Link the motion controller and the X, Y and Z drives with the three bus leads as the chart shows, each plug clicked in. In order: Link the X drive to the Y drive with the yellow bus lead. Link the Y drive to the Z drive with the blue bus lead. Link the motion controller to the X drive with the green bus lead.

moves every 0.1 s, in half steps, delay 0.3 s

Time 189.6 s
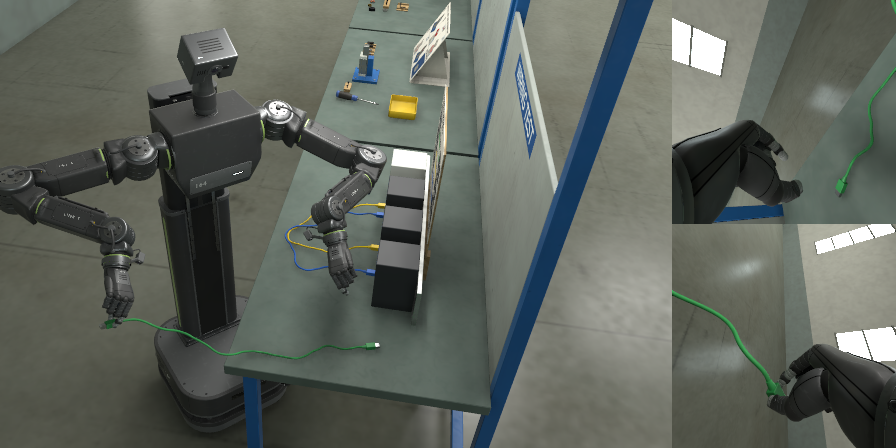C538 R382772491464579450565483426004t515528605i516551606m505538553r492536547l482535543e312730557 L519786536544589488507510599017t513482604i513440605m505464562r492466555l482467550e533752635

L546606478508480500500
L540598487506486500500
L534582492
L527566496500494500500e479518484
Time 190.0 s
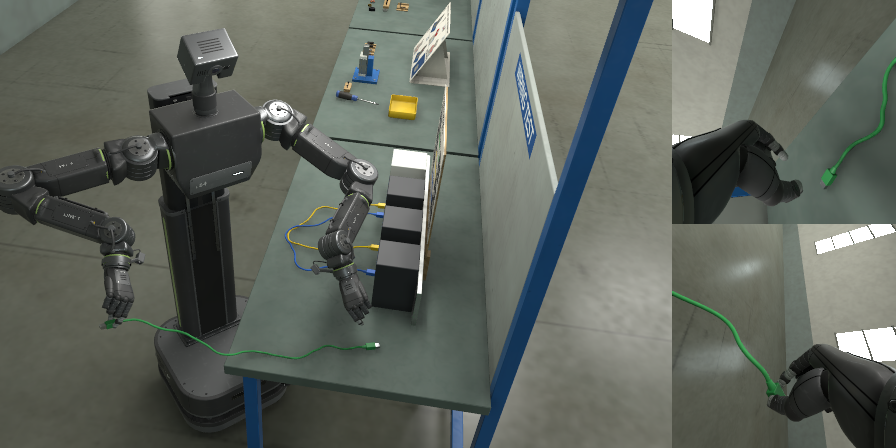C538 R382772491464579450565483426004t515528605i516551606m505538553r492536547l482535543e312730557 L529805529544590503490502599017t513482604i513440605m505464562r492466555l482467550e527758625

L517542500
L507520502
hold
hold
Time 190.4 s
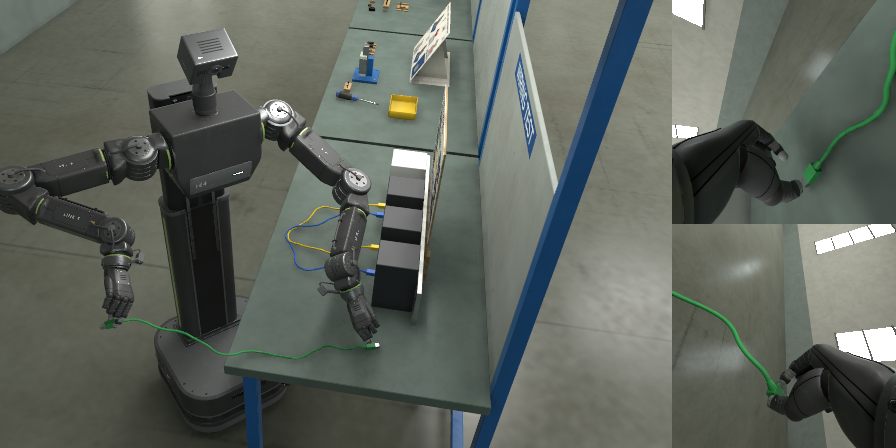C538 R382772491464579450565483426004t515528605i516551606m505538553r492536547l482535543e312730557 L534819527543590507485500599017t513482604i513440605m505464562r492466555l482467550e522764621

hold
L500518503
L501536504
L500546506501502499500
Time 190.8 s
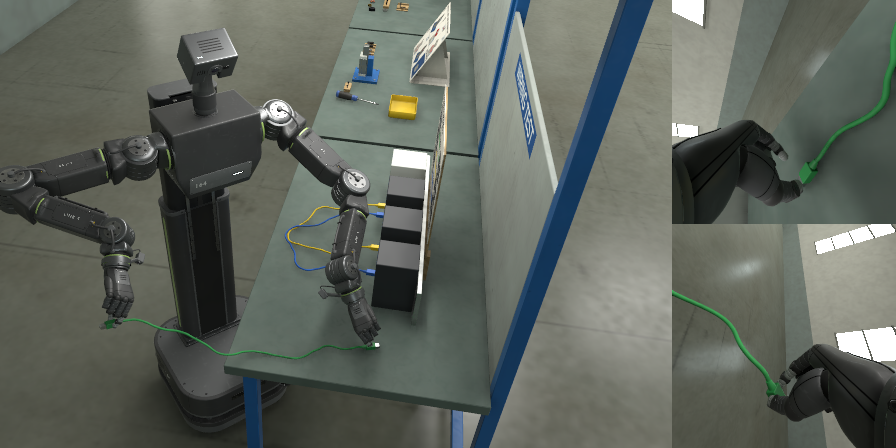C538 R382772491464579450565483426004t515528605i516551606m505538553r492536547l482535543e312730557 L535820527543590507484500599017t513482604i513440605m505464562r492466555l482467550e521764621

L500540506
L499524504
hold
hold
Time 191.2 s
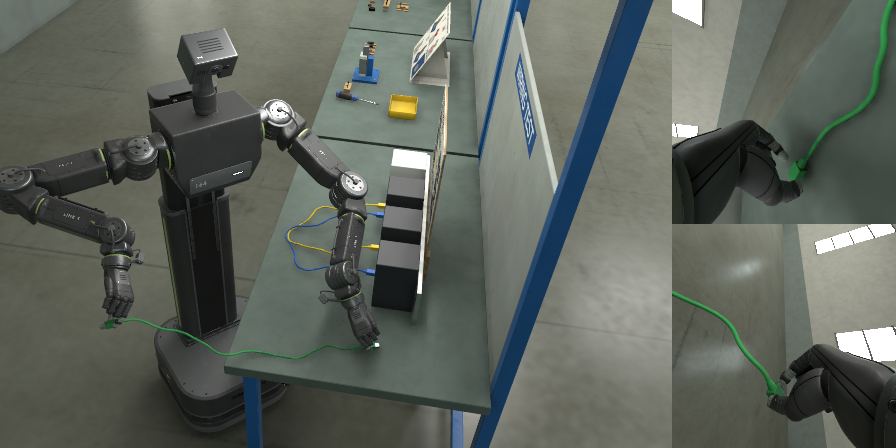C538 R382772491464579450565483426004t515528605i516551606m505538553r492536547l482535543e312730557 L535826528543590507485500599017t513482604i513440605m505464562r492466555l482467550e519766620

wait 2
Lt500498500i500502500
Lt500496500i500504500
hold
Lt499496500i500504500
Lt499497500i500504500
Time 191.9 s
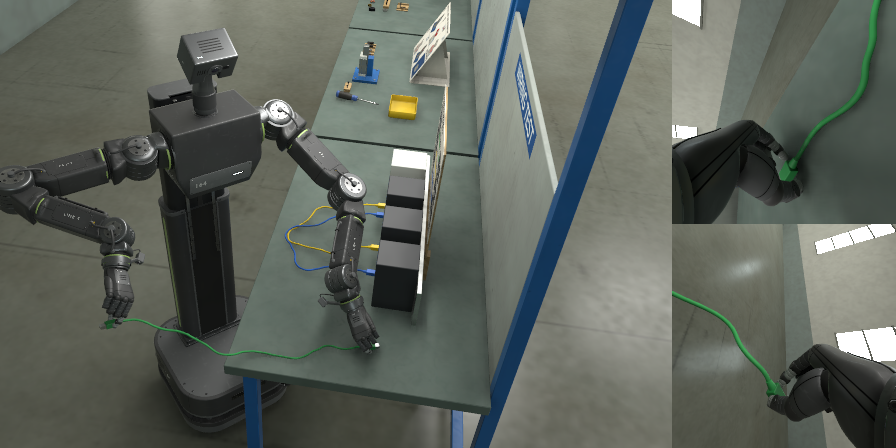C538 R382772491464579450565483426004t515528605i516551606m505538553r492536547l482535543e312730557 L535829528544590507485500599017t513481604i513440605m505464562r492466555l482467550e518768620

Lt500497500i500504500
Lt500497500i500504500
Lt500497500i500504500
Lt500496500i501505500
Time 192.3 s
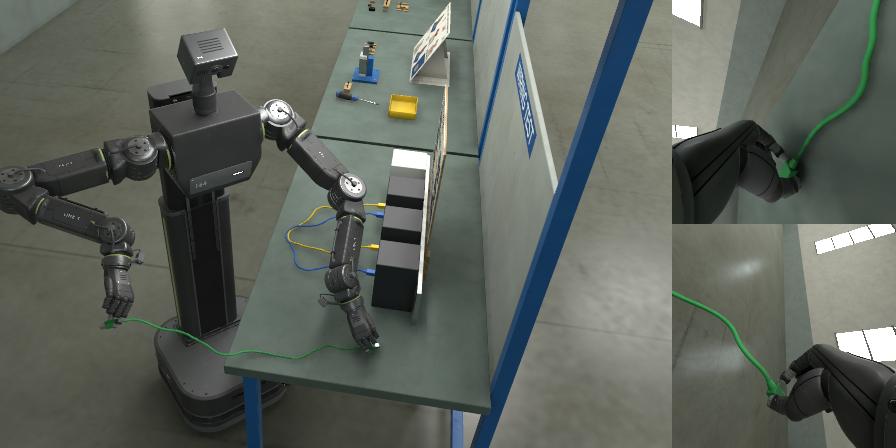C538 R382772491464579450565483426004t515528605i516551606m505538553r492536547l482535543e312730557 L535829528544590507485500599010t512477604i513445605m505464562r492466555l482467550e518768620

Lt500498499i500503499
Lt501491497i502509496m500500498r500500498l500500499
Lt502485495i503515494m500500497l501500498
Lt502483494i503516494r500500497
